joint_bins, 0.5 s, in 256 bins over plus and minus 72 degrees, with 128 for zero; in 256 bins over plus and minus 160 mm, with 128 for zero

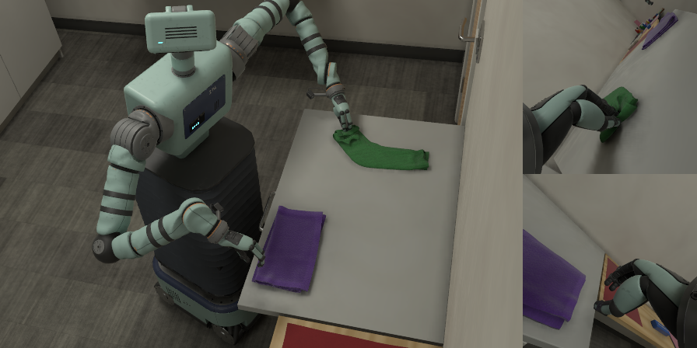R joints 16 50 -3 132 57 -82 52, 483 -269 900, 29 6 -95, 94 19 30, 31, tips 13 18 105, 18 61 105, 3 61 105. L joints -32 88 -5 117 41 17 15, 357 380 798, 38 -23 -90, -77 46 -44, 0, tips 13 -34 105, 19 -44 106, 3 -41 106. Torso joints 203. Base. Camera 1234 -985 2320, -47 50 -73, 79 61 -10

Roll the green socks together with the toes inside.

128 128 128 128 128 128 128 96 128 128 128 128 128 128 128 128 128 125 140 151 141 179 75 128 0 128 128 128 128 128 128 128 128 128 128 128 128 128
